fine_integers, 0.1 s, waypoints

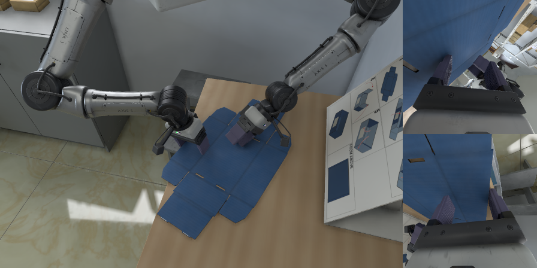R 341 -181 23, 11 23 -97, -83 -51 -22, 71. L 400 -66 45, 2 -80 -61, 28 -58 77, 67. Camera 869 -386 733, -59 26 -76, 44 90 -4
34104,-18074,2287,-25235,13960,167,7108,40010,-6595,4471,22019,3208,-1318,6744

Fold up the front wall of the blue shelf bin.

33958,-18154,3806,-23541,12699,-1434,7000,40099,-6633,3450,21959,3190,-1301,7000
